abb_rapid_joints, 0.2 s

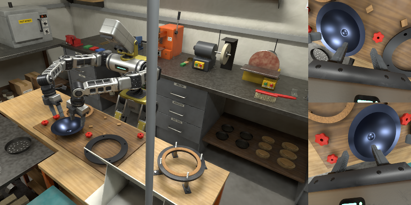R joints 100 14 -99 48 -67 84 -147, 590 -86 108, 0 23 -97, 0 97 23, 62. L joints 103 13 -103 49 -64 84 -143, 585 73 121, 0 -22 -98, -4 98 -22, 62. Torso joints 380. Base. Camera 1207 927 823, -74 -44 -51, -53 85 3
T_ROB_R: MoveAbsJ [99.9,14.1,-99.4,48.2,-67.2,84.2,-146.8], vmax, fine, tool0;
T_ROB_R: g_MoveTo 62.2;
T_ROB_L: MoveAbsJ [102.8,12.6,-102.9,49.0,-63.7,83.7,-143.2], vmax, fine, tool0;
T_ROB_L: g_MoveTo 61.8;
Set_torso [380.2];
Set_base [0.0,0.0,0.0];

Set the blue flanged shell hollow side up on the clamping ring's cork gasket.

T_ROB_L: MoveAbsJ [101.2,9.5,-102.5,45.2,-64.3,83.1,-146.4], vmax, fine, tool0;
Set_base [-0.2,0.0,0.0];
